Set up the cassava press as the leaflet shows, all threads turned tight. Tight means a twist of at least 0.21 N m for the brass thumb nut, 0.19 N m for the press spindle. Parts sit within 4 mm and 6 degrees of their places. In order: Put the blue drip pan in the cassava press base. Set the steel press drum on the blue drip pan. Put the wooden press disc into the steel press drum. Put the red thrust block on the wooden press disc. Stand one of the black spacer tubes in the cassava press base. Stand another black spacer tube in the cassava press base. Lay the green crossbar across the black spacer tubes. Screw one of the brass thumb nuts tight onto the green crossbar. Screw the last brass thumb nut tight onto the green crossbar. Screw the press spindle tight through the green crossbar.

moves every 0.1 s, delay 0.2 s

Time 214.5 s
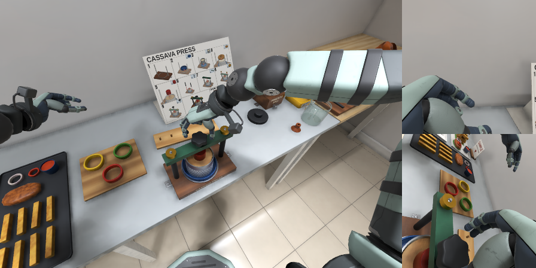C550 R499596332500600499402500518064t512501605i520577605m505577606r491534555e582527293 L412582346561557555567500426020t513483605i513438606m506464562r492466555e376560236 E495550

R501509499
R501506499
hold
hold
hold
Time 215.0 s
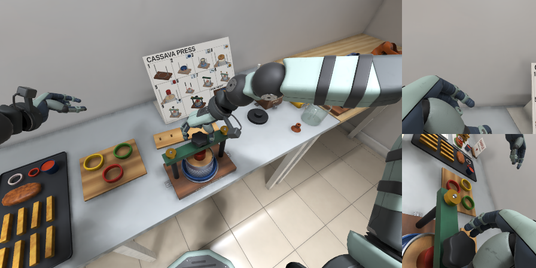C550 R499600332500600499402500518064t512501605i520577605m505577606r491534555e582529295 L412582346561557555567500426020t513483605i513438606m506464562r492466555e377560236 E495550

Rt500502500i500497500m500497500
Rt500503500i500495500m500496500
Rt500503500m500495500
Rt500503500i500495500m500495500
Rt500503500i500495500m500495500
Rt500503500i500495500m500495500
Rt500503500i500495500m500495500
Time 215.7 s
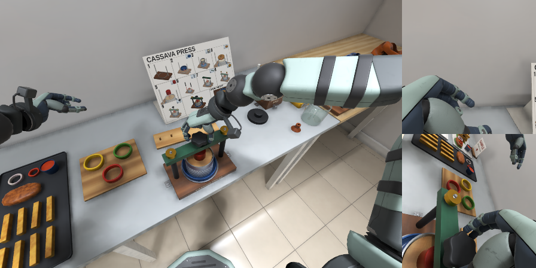C550 R499600332500600499402500518053t513505605i520570605m505570606r491534555e582529295 L412582346561557555567500426020t513483605i513438606m506464562r492466555e377560236 E495550

Rt500503500i500495500m500494500
Rt500504500i500495500m500494500
Rt500504500i500495500m500499500
Rt500500499i500499500m500498499
Rt501511499i499495499m500493498r500500499
Rt502522496i498490497m500488496r500500497
Rt502530493i498485496m499484494
R502499499500503500500m499485495r500500498
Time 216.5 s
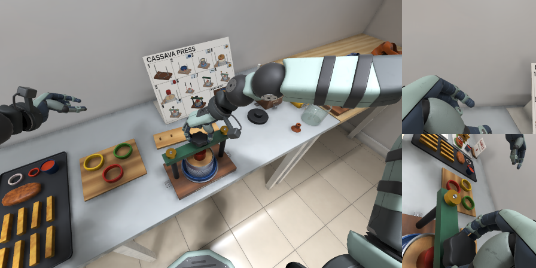C550 R499600332500600499402500518042t513510604i520563605m505564606r491534554e582529295 L412582346561557555567500426020t513483605i513438606m506464562r492466555e377560236 E495550

R502499499500511500500t503530493i498484497m499483495r500500498
R501499500500517500500r500500498
R502499500501519500500r500500498
R502499501501517500500
R503500501500512500500t509530493r500501498
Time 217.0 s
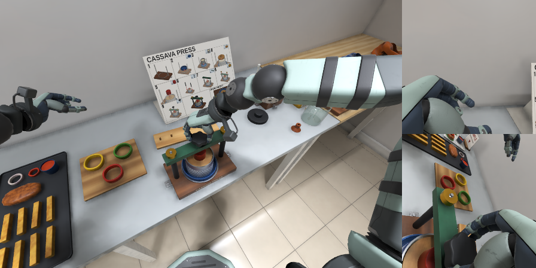C550 R499600332499600499406500535039t509511604i520561605m505564606r491534551e582527293 L412582346561557555567500426020t513483605i513438606m506464562r492466555e377560237 E495550

R502500500500500500500
Rt511531492r500501498
hold
hold
hold
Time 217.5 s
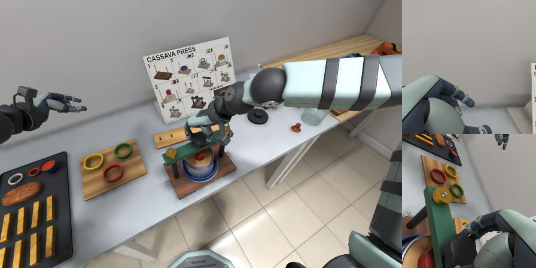C550 R499600332499600499409499542039t509511604i520561605m505563606r491535548e582527293 L412582346561557555567500426020t513483605i513438606m506464562r492466555e377560237 E495550

Rt510529493i498486496r500501499
Rt505515499i499493499m500492498
R502499499t499500500i499500500m500500501r500500501
Rt500499500i500501500m500501500r500499501
hold
Rt501500500i500501500m500500499
Rt500499500m500501500
Rt501495500i499505500m500505500
Rt502495500i499511499m500508499r500499504
Rt503493500i499513499m500509499r500498505
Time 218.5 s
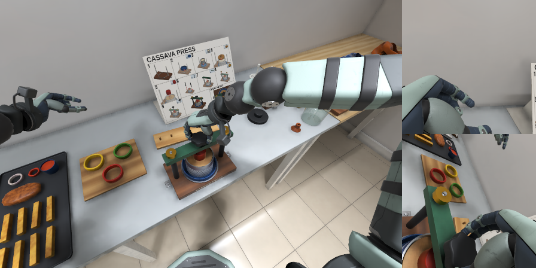C550 R499600332499600499410500543045t509508604i521565606m505567606r491535548e582526293 L412582346561557555567500426020t513483605i513438606m506464562r492466555e377560237 E495550

Rm500507500r500499505
Rt502498500i500503500m500504500r500500504
hold
hold
hold
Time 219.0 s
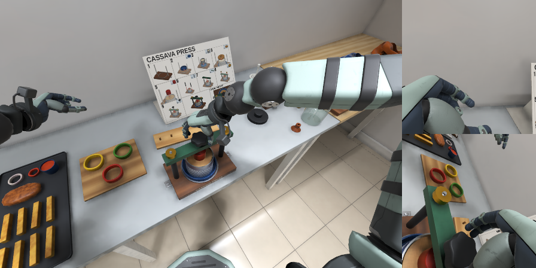C550 R499600332499600499410500543064t512501604i520577605m505577605r491534555e581526293 L412582346561557555567500426020t513483605i513438606m506464562r492466555e377560236 E495550

R501499499
hold
R501493499
R501483499
R504478499502500501500
R509480500504500503500
R519481501508500505500
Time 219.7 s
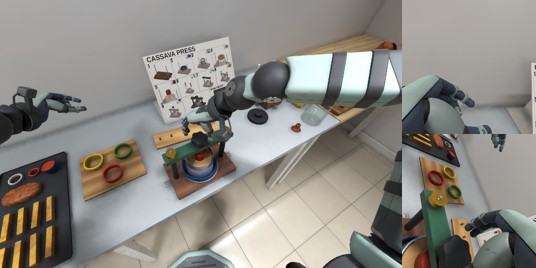C550 R500594332499600501410499543064t512501604i520577605m505578605r491534555e583524290 L412582346561557555567500426020t513483605i513438606m506464562r492466555e377560236 E495550

R529480503512500507500
R535481503514500509500
R536483502515500509500
R532487501513500507500
R522492502510500505500
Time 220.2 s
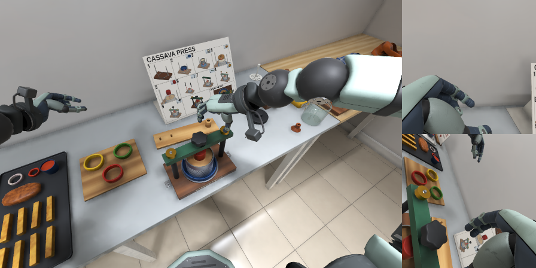C550 R514584334485596523411477540064t512501604i520577605m505578605r491534555e602529278 L412582346561557555567500426020t513483605i513438606m506464562r492466555e376560237 E495550

R512496502506500503500
R505498500
hold
R500500499500500500500
hold
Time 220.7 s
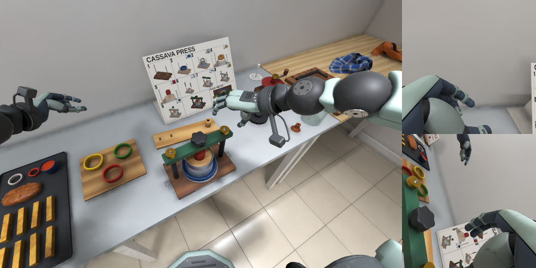C550 R520581335480593532413469538064t512501604i520577605m505578605r491534555e610534273 L412582346561557555567500426020t513483605i513438606m506464562r492466555e376560237 E495550

hold
R501499499
hold
hold
hold
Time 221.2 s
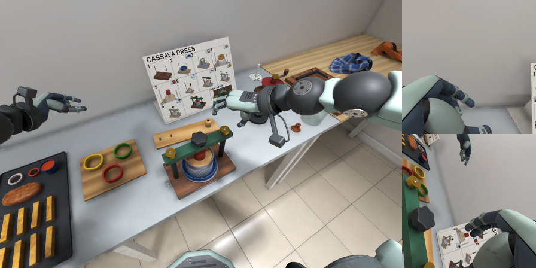C550 R520581336480593532413468538064t512501604i520577605m505578605r491534555e610534274 L412582346561557555567500426020t513483605i513438606m506464562r492466555e376560237 E495550

hold
hold
hold
hold
hold
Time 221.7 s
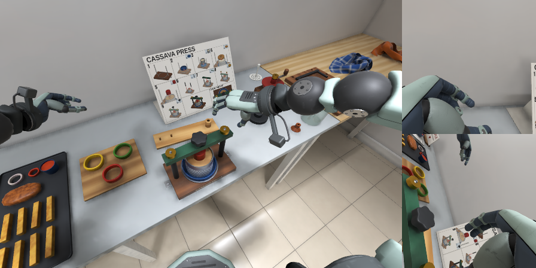C550 R520581336480593532413469538064t512501604i520577605m505578605r491534555e610534274 L412582346561557555567500426020t513483605i513438606m506464562r492466555e376560237 E495550

done
